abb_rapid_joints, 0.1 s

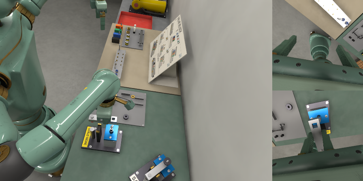R joints 123 59 -101 108 -115 117 20, 468 -301 1049, 1 0 -100, -20 -98 -1, 23. L joints 137 47 -103 100 161 -124 106, 466 239 1147, 0 0 -100, 17 -98 0, 110. Torso joints 277. Base. Camera 447 -652 1653, 20 61 -76, 98 -16 13
T_ROB_R: MoveAbsJ [123.3,59.3,-100.7,107.9,-115.1,116.5,20.5], vmax, fine, tool0;
T_ROB_R: g_MoveTo 23.4;
T_ROB_L: MoveAbsJ [136.8,46.5,-102.8,99.7,160.6,-124.2,106.1], vmax, fine, tool0;
T_ROB_L: g_MoveTo 110.0;
Set_torso [277.4];
Set_base [0.0,0.0,0.0];

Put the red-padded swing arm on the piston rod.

T_ROB_R: MoveAbsJ [121.4,61.0,-101.2,109.3,-116.3,115.3,23.3], vmax, fine, tool0;
T_ROB_R: g_MoveTo 0.0;
T_ROB_L: MoveAbsJ [136.8,46.6,-102.8,99.6,160.6,-124.3,106.0], vmax, fine, tool0;
Set_base [0.0,-0.1,0.0];
